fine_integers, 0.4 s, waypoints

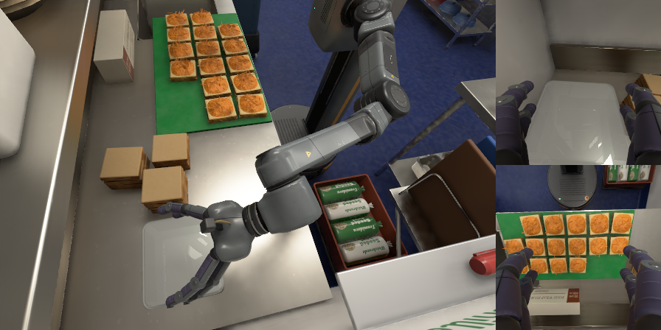R 532 56 372, 0 0 -100, 0 100 0, 151, tips 22 -87 176, 22 87 176, -22 87 176, -22 -87 176. L 766 823 206, 86 4 -52, 5 -100 0, 151, tips 22 90 175, 22 -87 176, -22 -88 175, -22 88 175. Camera 669 932 731, -15 -47 -87, -98 21 6
53152,5594,37171,7,-31408,7,15130,2211,-8740,17601,2211,8719,17607,-2211,8719,17607,-2211,-8719,17607,76625,82269,20561,-27128,-682,-15337,15130,2211,9038,17495,2211,-8689,17556,-2211,-8810,17538,-2211,8828,17515

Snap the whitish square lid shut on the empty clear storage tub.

53132,5595,37173,8,-31412,1,15130,2211,-8739,17601,2211,8719,17607,-2211,8719,17607,-2211,-8718,17607,76622,82264,20592,-27132,-666,-15356,14010,2211,8225,17658,2211,-7668,17661,-2211,-7634,17652,-2211,7659,17631
